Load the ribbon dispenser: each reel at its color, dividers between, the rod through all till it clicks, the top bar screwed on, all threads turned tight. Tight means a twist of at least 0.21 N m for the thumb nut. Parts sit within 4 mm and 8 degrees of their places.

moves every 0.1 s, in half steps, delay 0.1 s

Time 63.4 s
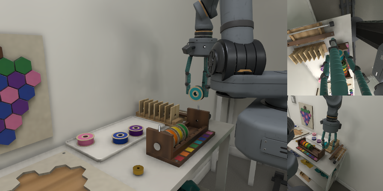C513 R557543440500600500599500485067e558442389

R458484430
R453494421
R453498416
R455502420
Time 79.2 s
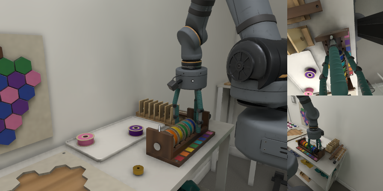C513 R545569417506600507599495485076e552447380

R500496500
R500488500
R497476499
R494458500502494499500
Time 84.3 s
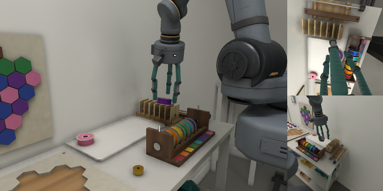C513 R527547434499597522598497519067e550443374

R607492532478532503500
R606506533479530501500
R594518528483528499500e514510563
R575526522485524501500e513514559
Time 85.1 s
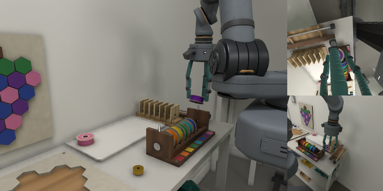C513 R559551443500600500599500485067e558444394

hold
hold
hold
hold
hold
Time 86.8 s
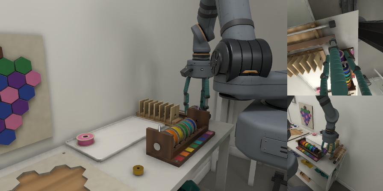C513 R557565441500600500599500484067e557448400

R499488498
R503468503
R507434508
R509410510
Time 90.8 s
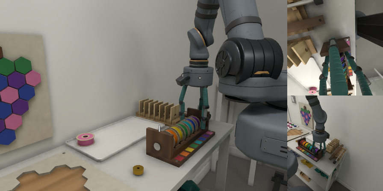C513 R551570424500600500599500485075e555447392

R500498500
R500492500
R500478500500498500500
R499458498503496501500
R498430501504492501500
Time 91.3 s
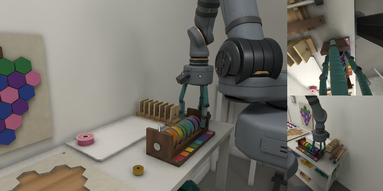C513 R551568424500600500599500485075e555446390

R497410499506486500500
R482408497509480501500
R460420494511476501500
R429446488512476498500
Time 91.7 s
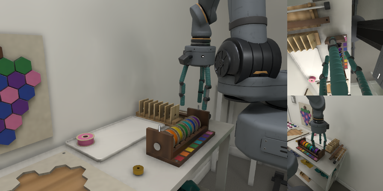C513 R549550424499600506600501496075e557441373

R401474482512476498500
R384492479513474500500
R375498478513474500500
R374500476513476500500
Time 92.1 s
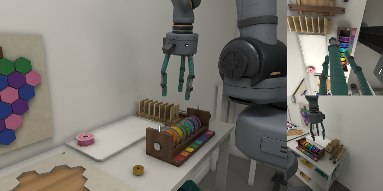C513 R530542421499599515599499515075e555441364

R372500475513474502500
R374502474515474501500
R376504476515474499500
R379514477514476498500
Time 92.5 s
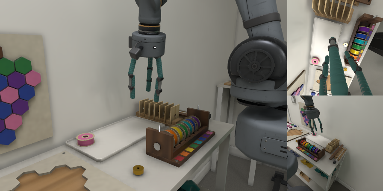C513 R503542415497597525594495533075e546443364

R381528478514476498500
R387548478514474498500
R394562480514474498500
R403570481514476498500
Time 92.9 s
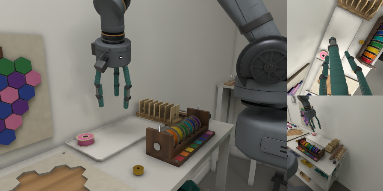C513 R477548411495594534587487548075e528451365

R412566483514478498500
R432550487510484499500e449556485
R455534492506490500500e467540490
R480516498504494501500
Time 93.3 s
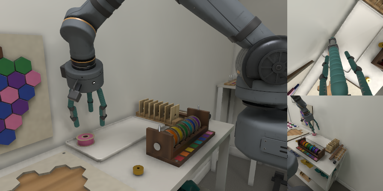C513 R459561407493591542578479559075e513464362

hold
hold
hold
hold
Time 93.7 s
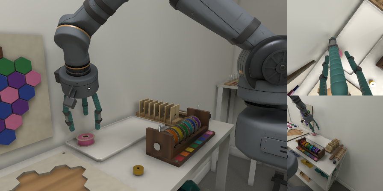C513 R456563407492590543576478561075e511466362

hold
hold
R500512500
R500526500
R498538501
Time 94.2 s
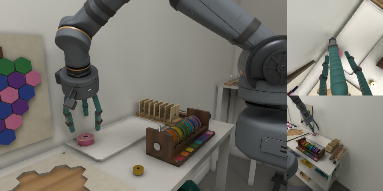C513 R456565406491590543576478561075e510466362

R500542500
R500532500
R500520500
hold
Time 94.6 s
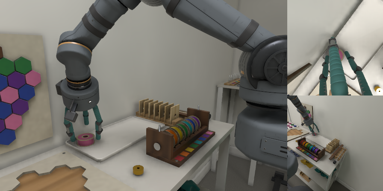C513 R456572407492590543576478561075e508471362

hold
hold
hold
R500500500498500501490
hold
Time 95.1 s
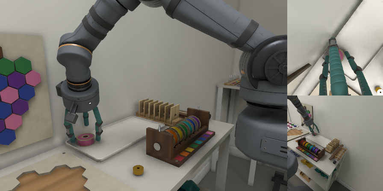C513 R456573407491590543576478561075e507471362

R500500500500500500500
hold
R500500500500500500496
R500496500
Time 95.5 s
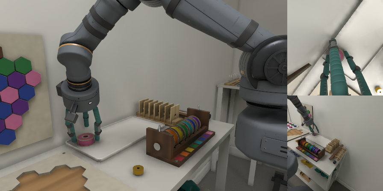C513 R456573407491590543576478561068e507471363

R505486503
R516474505498504501500
R538464513494510502500
R567456524491516503500
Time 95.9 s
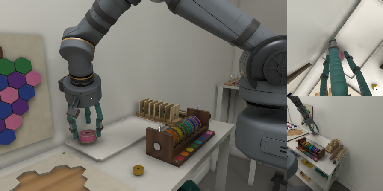C513 R459569407491590542578480560067e509468363

R591452533487520504500
R606452539485524505500
R613454543484526503500
R615456542484528503500
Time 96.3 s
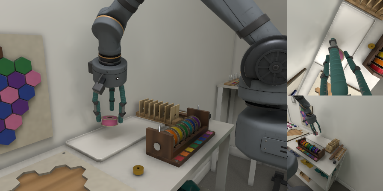C513 R479559415493594534587489548067e524456367

R615458542484528503500
R617458541482528504500
R618466543482528502500
R620480545484528501500
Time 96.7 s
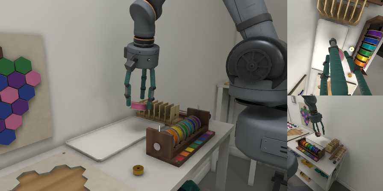C513 R504549424495597524595498530067e541446371

R622490544485528499500
R624496543485528499500
R624500543485528499500
R624502545485528499500
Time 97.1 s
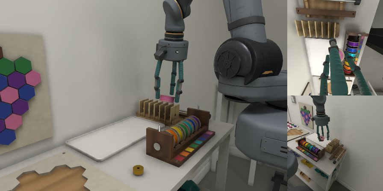C513 R531547433497599513600501510067e551442377

R617504541487526498500
R607508536487526498500
R581512528489522497500e518514553
R551516519492514496500
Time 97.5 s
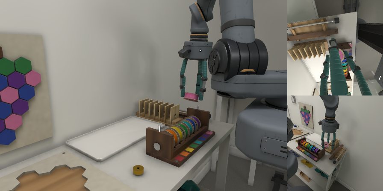C513 R555548441498600503599502489067e557442389

R523512507497508497500
hold
hold
R500500500
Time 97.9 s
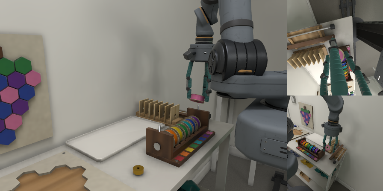C513 R559550443500600500599500484067e558444394

hold
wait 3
R497508499
R497518497
R494528496
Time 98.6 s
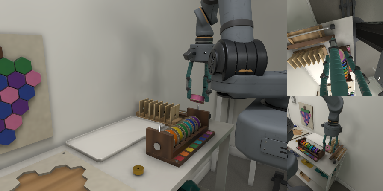C513 R559551443500600500599500485067e558444394

R494536494498500501500
R496538493
R496536495
R495534491
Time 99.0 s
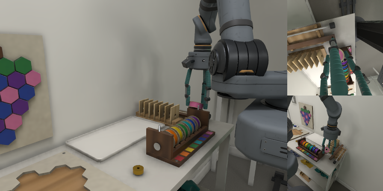C513 R558558442500600499599500485068e558446398

R492530488
R489520487
R489510487
R492504490
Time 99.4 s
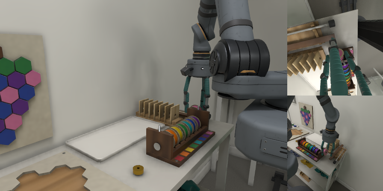C513 R557565440500600499599500485068e558448400

hold
R497496497
R501488502
R506460506
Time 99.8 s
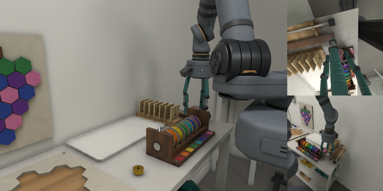C513 R556565439500600500599500485067e557448400

R510432511
R508412510
R504406501
R496428474
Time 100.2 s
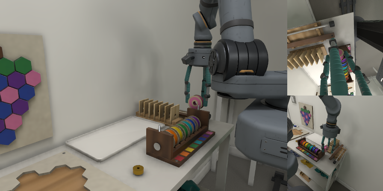C513 R557552441499600500599501485067e558444393

R488460451
R486498444
R488528451
R491542473
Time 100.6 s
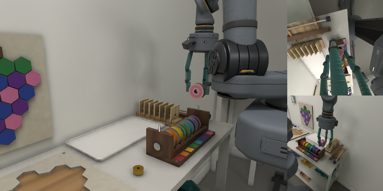C513 R556542432499600500599501485067e558441381

R495540491
R500524500
hold
R501500497
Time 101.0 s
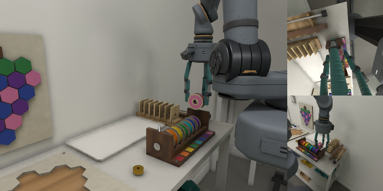C513 R554550429500600499599500485067e557442382

hold
R500500500
hold
hold
hold
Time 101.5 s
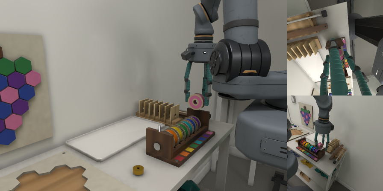C513 R555550429500600499599500485067e557442382

hold
R500512500
R500526500
R500548500
R499564503502500499500
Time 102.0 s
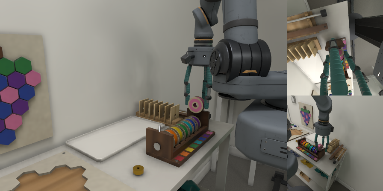C513 R555553429500600499599500485067e557442384

R501566502
R500558500
R500540500
R500520500
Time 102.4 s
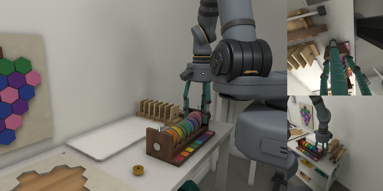C513 R555568429500600499599500484067e557446394

R500506500
hold
hold
R500500500500500500510
R500500500500500500508
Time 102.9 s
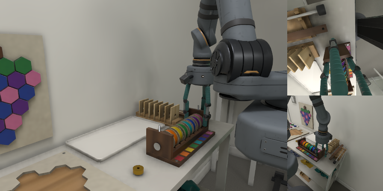C513 R555569429500600500599500485067e556447396

hold
hold
R500498500
R500496500
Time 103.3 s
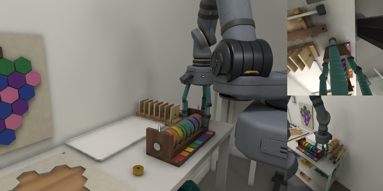C513 R555569429500600500599500485076e556447396

R500486500
R500470500500498500500
R500446500500492500500
R500422500500488500500
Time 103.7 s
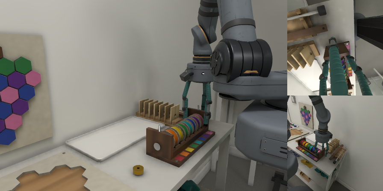C513 R555566429500600500599500485076e557445393

R501402502500482500500
R499390503498476501500
R485400513498474501500
R467426528497472499500
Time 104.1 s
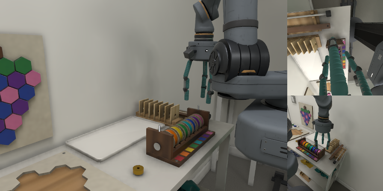C513 R554545429499600501600501499076e557441379

R451470544497472499500
R440520556500472500500
R440558556500472500500
R446580547500474500500e467530578
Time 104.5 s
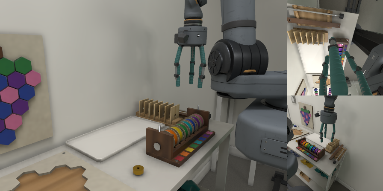C513 R545538438500600500598500520075e555442385

R458578537501480502500e471532564
R471558522503486503500
R485534513503490503500
hold
